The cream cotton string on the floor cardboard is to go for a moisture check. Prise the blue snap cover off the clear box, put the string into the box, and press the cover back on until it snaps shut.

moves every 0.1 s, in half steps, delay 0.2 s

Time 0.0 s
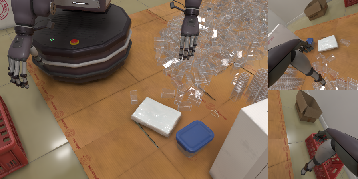C545 R401647419500600500483500401114t515476637i521609641m504609641r487610636l472611618e420516491 L556658479500600500517500599114t515524637i521391641m504391641r487390636l472389618e536515511

hold
R499506502 L500506500
R499520502e502516504 L500520500e499516502
R499540502e502534504 L500538500e499534502
R500558500e502552501 L499556502e500552500
R500566500e501558498 L499564502e501560498
R500564500e500558500 L499564502e501558498
R499558502e500554503 L500558500e500554500
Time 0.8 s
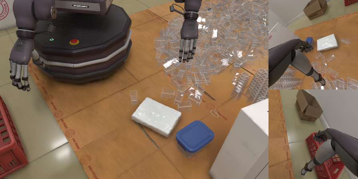C545 R401655420500600500483500401114t515476637i521609641m504609641r487610636l472611618e420524490 L556666479500600500517500599114t515524637i521391641m504391641r487390636l472389618e537523511

R500546500e501546508 L500548500e494544501
R500530500e502530511 Le493528503
Re502512511
hold
hold
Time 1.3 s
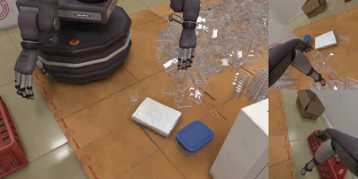C545 R401663419500600500483500401114t515476637i521609641m504609641r487610636l472611618e420533491 L556674479500600500517500599114t515524637i521391641m504391641r487390636l472389618e536532511

hold
L512510476495492507500
L523518453490482515500
L535526429485474521500
L540530418483470525500
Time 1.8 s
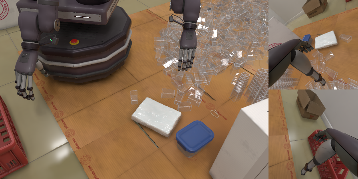C545 R401663420500600500483500401114t515476637i521609641m504609641r487610636l472611618e420533491 L557675476497600498513502599114t515524637i521391641m504391641r487390636l472389618e537534511

L545532412483468525500
L546534410482466526500
L546534410482466526500
L546534410482466526500
L546532410482466526500
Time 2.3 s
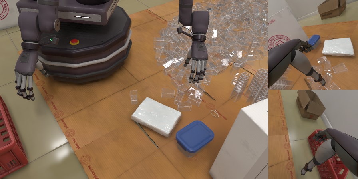C545 R401663419500600500483500401114t515476637i521609641m504609641r487610636l472611618e420533491 L565682458481597484490514598114t515524637i521391641m504391641r487390636l472389618e543548507

L546534410482466526500
L544534409480466525500
L543534411481466523500
L543534411481466523500e509586491
L543534411482466526500e502586490
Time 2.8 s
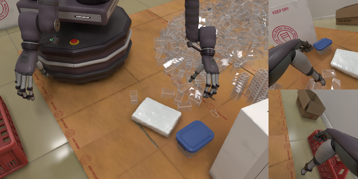C545 R401663419500600500483500401114t515476637i521609641m504609641r487610636l472611618e420533491 L574688438469589466464522591114t515524637i521391641m504391640r487390636l472389618e547565504

L545536412482464526500
L542540412482466526500
L536550413482468526500
L530558419483470525500
L518564432485476521500
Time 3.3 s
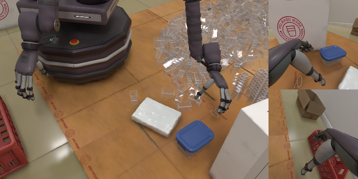C545 R401663420500600500483500401114t515476637i521609641m504609641r487610636l472611618e420533491 L582695419463577448440523577114t515524637i521391641m504391640r487390636l472389618e546586500

L509564445487482518500
L504560459488488514500
L500550468490492510500
L498532482
hold
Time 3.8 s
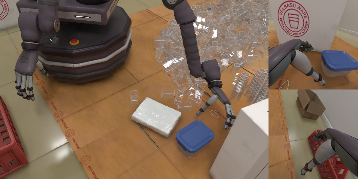C545 R401663419500600500483500401114t515476637i521609641m504609641r487610636l472611618e420533491 L584706407460566437428520567114t515524637i521391641m504391640r487390636l472389618e538609496

L501506496
hold
hold
hold
hold
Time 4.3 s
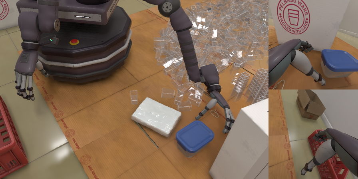C545 R401663419500600500483500401114t515476637i521609641m504609641r487610636l472611618e420533491 L584709406460565436427520566114t515524637i521391641m504391640r487390636l472389618e536614495

hold
Li501500500r500510501l500502501
Li502500500m501500500r501545493l499525508
Li502500500m502500500r502568467l501564496
Lr503560442l505575462
Li501500500r502529447l505545442
Ll504512456
Lr501499490l502499482
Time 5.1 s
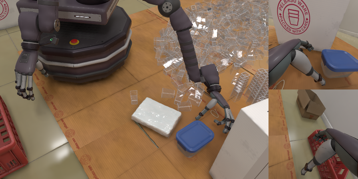C545 R401663419500600500483500401114t515476637i521609641m504609641r487610636l472611618e420533491 L584709406460565436427520566114t515525637i523391641m506391640r490466589l475468596e536614495

Lr501499497l501500494
L492506494t500496501i500502500m500502500r500500498l501499496
L476516486t500483506i499509502m500510501r500500497l500499496
L460526474t500492503i500504501m500505501r500500499l500499498
L450532467t500502500i500501500m501500500r500500501
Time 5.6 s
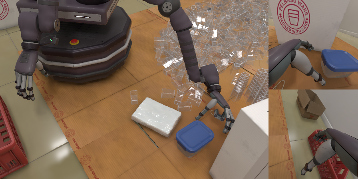C545 R401663420500600500483500401114t515476637i521609641m504609641r487610636l472611618e420533491 L584709405460565436427520566114t515523638i524392641m506392641r491468570l478469563e536614494

L448534466m500497499l500500501
L449532464i500499499
L452524467
L459518471
L471512479
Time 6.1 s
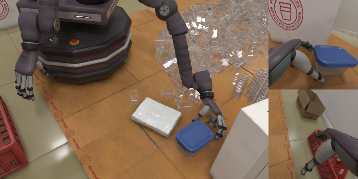C545 R401663419500600500483500401114t515476637i521609641m504609641r487610636l472611618e420533491 L574715399460565436427520566110t515520639i524395641m506395640r491468570l478468563e532617491

L482506487
hold
hold
hold
hold
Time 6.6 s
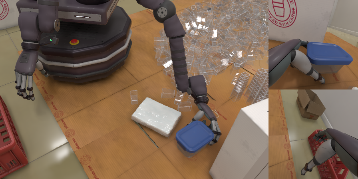C545 R401663420500600500483500401114t515476637i521609641m504609641r487610636l472611618e420533491 L569717396460565436427520566111t515521639i523395641m506395640r491468570l478468563e531617489

Lt500493501i500505500m500505500
hold
Lt500494500i500505500m500505500
Lt500496500i500505500m500505500
Lt500496500i500505500m500505500
Lt500495500i500505500m500505500
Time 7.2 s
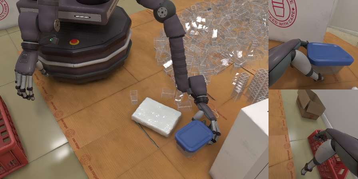C545 R401663419500600500483500401114t515476637i521609641m504609641r487610636l472611618e420533491 L569717396460565436427520566094t515511640i523402641m506402640r491468570l478468563e531617489

Lt500496500i500505500m500505500
Lt500501500i501500500m500505500
Lm500505500
Lm500505500
Lm501505500
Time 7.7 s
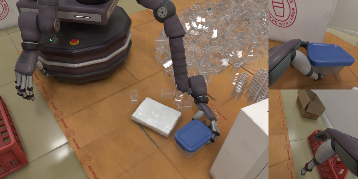C545 R401663419500600500483500401114t515476637i521609641m504609641r487610636l472611618e420533491 L569717396460565436427520566088t515510640i524404641m506410640r491468570l478468563e531617489

Li499500500m501505500
Lm500505500
Lt500486502i499507500m500506499r500500499l500500499
Lt501466501i499517500m500513497r500500496l500500497
Lt502450496i499525498m499521494
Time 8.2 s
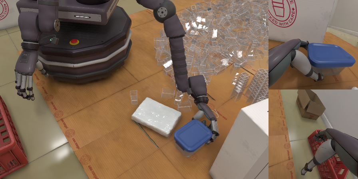C545 R401663419500600500483500401114t515476637i521609641m504609641r487610636l472611618e420533491 L569717396460565436427520566084t515510640i523405641m506415641r491468570l478468563e531617489

Lt502450496i498525498m499523494r500500496l500500497
Lt502451495i497527498m500524494r500499496l500499497
Li497527497l500499497
Lt502452494i497527497r500499497l500499497
Lt502472489i499521495m500516496r500499497l500499497
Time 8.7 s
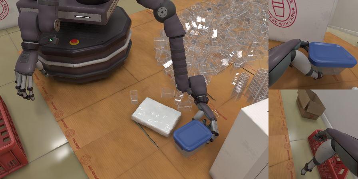C545 R401663419500600500483500401114t515476637i521609641m504609641r487610636l472611618e420533491 L569717396460565436427520566031t516475640i522424640m506434636r491467563l478468558e531617489

Li500514497m500513498r500499497l500499497
Lt498531506i502497504m501495507r500502509l500501507
Lt497523508i502495504m501494507
Lt498512506i502498503m500497505
Lt500498501i501503501m500503501
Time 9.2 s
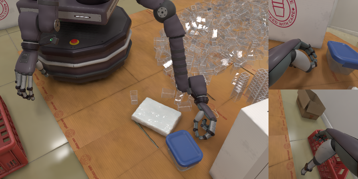C545 R401663419500600500483500401114t515476637i521609641m504609641r487610636l472611618e420533491 L569717396460565436427520566021t515475639i523436640m507441640r491468570l478468562e531617489

Lt500494500i500504500m500505500
Lt500494500i500505500m500505500
Lt500495500i500505500m500505500
Lt500496500i500505500m500505500
Lt500496500i500505500m500505500
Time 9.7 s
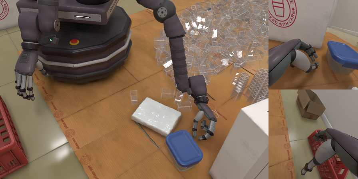C545 R401663419500600500483500401114t515476637i521609641m504609641r487610636l472611618e420533491 L569717396460565436427520566006t515467640i524443641m506448641r491468570l478468562e531617489

Lt500496500i500505500m500505500
L502490501501496498500t500514500i500492500m500486500
L499466502505486496500t500527500i500478500m500475500
L496442502510480492500t500536500i500473500m500464500
L492420501516472491500t500536500i499466500m500466500e551350494
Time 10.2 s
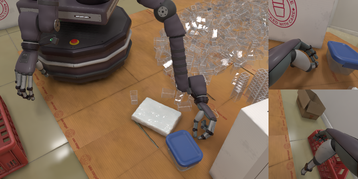C545 R401663419500600500483500401114t515476637i521609641m504609641r487610636l472611618e420533491 L570715396462566435426520564025t515478640i524437641m506438641r491468570l478468562e533614489

L483406503521468491500t500534497i500465499m500464499e535338481
L477404501523462492500i500474499
L472410498525460493500t500511497
L470428491526458494500m500497500
L470444484525458496500
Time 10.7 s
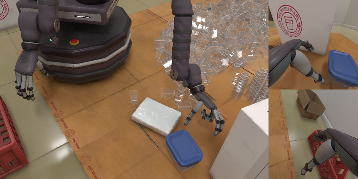C545 R401663420500600500483500401114t515476637i521609641m504609641r487610636l472611618e420533491 L568698396482575437414519547114t515523638i524391640m507391640r491468570l478468562e539584484

L466462476524456500500
L461476468523456502500
L459486461522454503500
L455494456519454504500
L453498455519454504500
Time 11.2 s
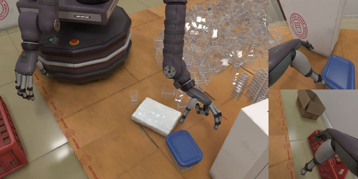C545 R401663419500600500483500401114t515476637i521609641m504609641r487610636l472611618e420533491 L563691392500585447403513521114t515525637i524390640m507390640r491468570l478468562e526569467

L453500452519456504500
L453500452520456507500
L454500453520456507500
L455502456520454507500
L455502456520456507500
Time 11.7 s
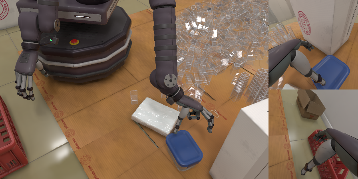C545 R401663419500600500483500401114t515476637i521609641m504609641r487610636l472611618e420533491 L555691383513591461401510491114t515525637i524390640m507390640r491468570l478468562e514572457

L457504460520456507500
L459502461517460507500
L468502473514470505500
L480502486508482503500
hold
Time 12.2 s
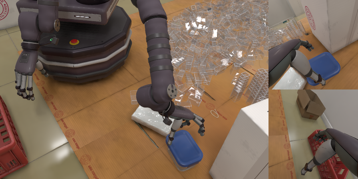C545 R401663419500600500483500401114t515476637i521609641m504609641r487610636l472611618e420533491 L547692376518596477407509464114t515525637i524390640m507390640r491468570l478468562e504587451

hold
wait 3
Li499500500r500500501
Li498500500m499500500r499500517l500503509
Li498500500m498500500r498485546l497499537
Li498500500m498500500r497448560l493467559
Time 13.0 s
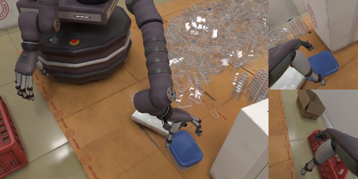C545 R401663420500600500483500401114t515476637i521609641m504609641r487610636l472611618e420533491 L546692375518596479408509461114t515525637i523390640m507390640r491468572l478468563e503589451

Lr497424542l493432546
Ll497431516
hold
Lr500492499l502482493
Ll501492496
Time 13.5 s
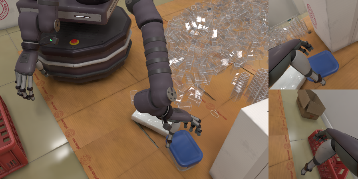C545 R401663420500600500483500401114t515476637i521609641m504609641r487610636l472611618e420533491 L546692375518596479408509461114t515524637i521390640m504390640r487394636l471400624e503589451

hold
hold
hold
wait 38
Le506504502
Le514510508
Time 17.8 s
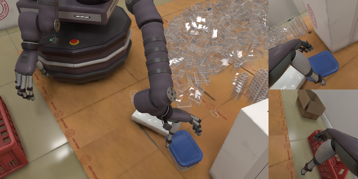C545 R401663419500600500483500401114t515476637i521609641m504609641r487610636l472611618e420533491 L546692375518596479408509461114t515524637i521390640m504390640r487390636l472389618e503589451

Le522518513
Le525518517
Le523520516
Le523522519
Le522524518
